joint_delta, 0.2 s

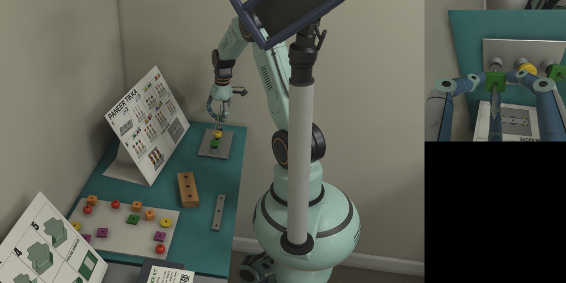R joints 43 28 103 7 43 -123, 347 -338 105, 0 -1 -100, 26 97 -1, 33, tips 0 -25 147, 23 13 147, -19 12 146. Torso joints 269. Base. Camera -152 996 978, 30 -76 -58, -92 -39 4

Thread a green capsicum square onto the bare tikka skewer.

R497523507504468497485t500510496i489492495m508495497 B500500500
